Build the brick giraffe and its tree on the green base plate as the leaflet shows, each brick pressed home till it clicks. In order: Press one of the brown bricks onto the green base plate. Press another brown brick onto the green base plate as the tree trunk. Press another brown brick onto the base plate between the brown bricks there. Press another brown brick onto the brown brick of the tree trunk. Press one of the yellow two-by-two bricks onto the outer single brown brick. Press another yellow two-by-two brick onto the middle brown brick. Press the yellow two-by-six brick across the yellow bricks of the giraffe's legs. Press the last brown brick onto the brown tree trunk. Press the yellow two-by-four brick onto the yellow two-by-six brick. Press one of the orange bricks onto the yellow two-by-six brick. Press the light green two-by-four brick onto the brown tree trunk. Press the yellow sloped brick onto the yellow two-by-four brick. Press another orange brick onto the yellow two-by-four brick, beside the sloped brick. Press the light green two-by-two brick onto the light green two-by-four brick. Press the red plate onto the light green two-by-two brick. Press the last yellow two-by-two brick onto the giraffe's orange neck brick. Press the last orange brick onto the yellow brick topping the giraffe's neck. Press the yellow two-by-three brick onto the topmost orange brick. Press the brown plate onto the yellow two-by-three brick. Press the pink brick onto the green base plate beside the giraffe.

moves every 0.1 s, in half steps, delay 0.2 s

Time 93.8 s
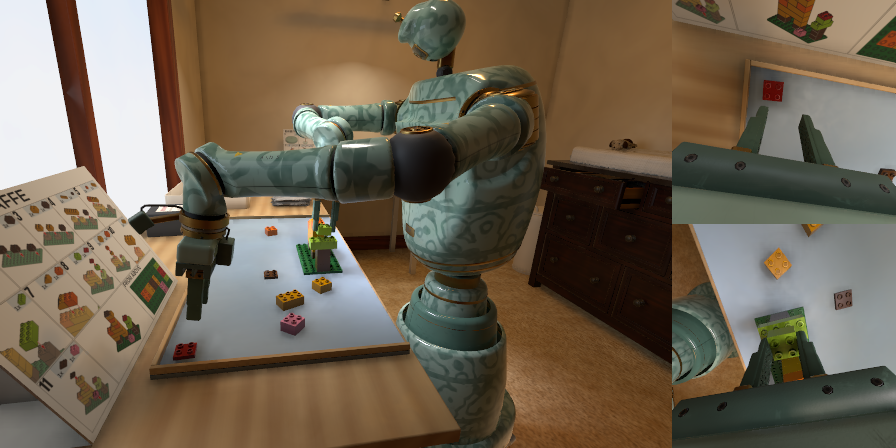C517 R493566451492599488402489481030e478503527 L444580373485599497481500598039e523516366

hold
hold
hold
hold
hold
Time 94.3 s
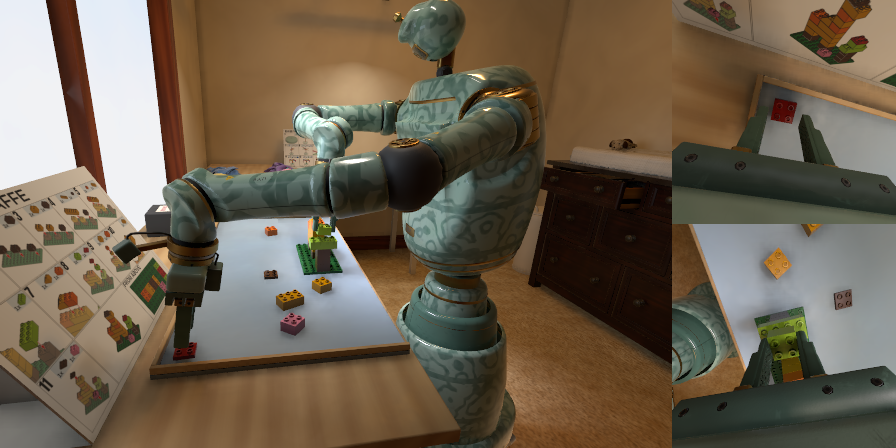C517 R493566451492599488402490481030e478503527 L442585371484599496476500597039e522518367

R502498502
L500496502
hold
R502500500
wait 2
R502506502500502500500 L500518502
R502512500 L500534502
R499510496 L502536500
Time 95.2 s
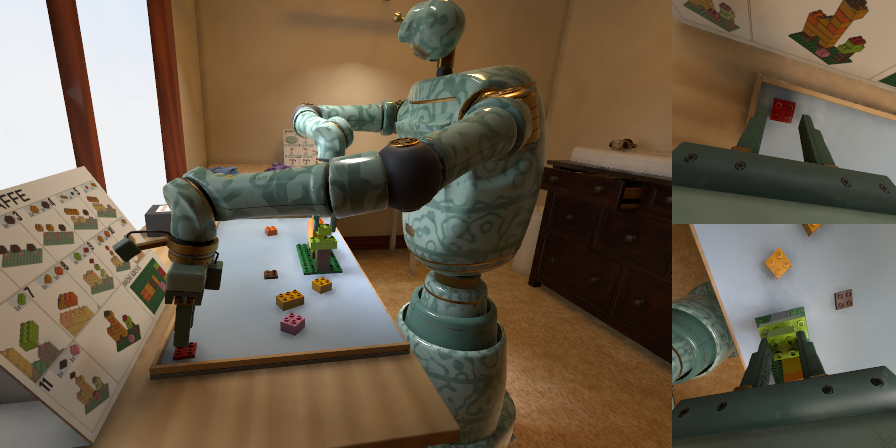C517 R493566451492599488402489481030e478504527 L442585371483599496476500597039e522518367

R499504494500500502500 L502526500
R499502496 L502514500
R497500496502500500500 L502506500
R498502498513500491500 L500502500
R500506500523500483500 L500502500500500498461
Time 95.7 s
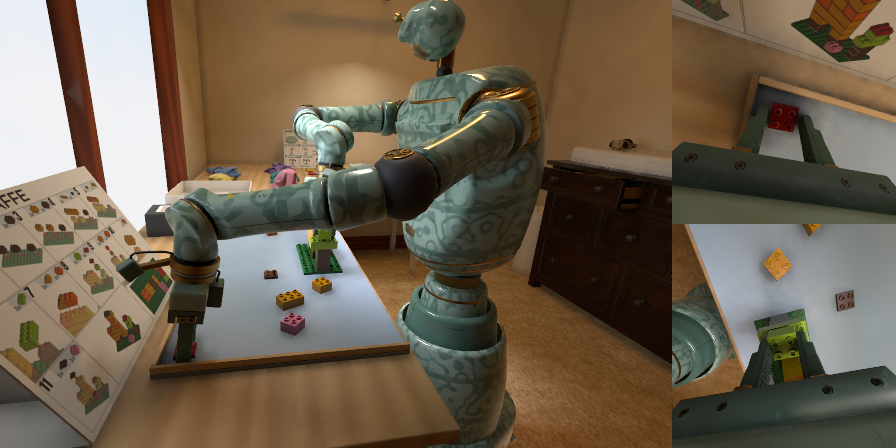C517 R493568451491599489402489482030e478505526 L442592371483599496476500597039e522522369

R502508500518500488500
R502512502
R502516502
R502516502
hold
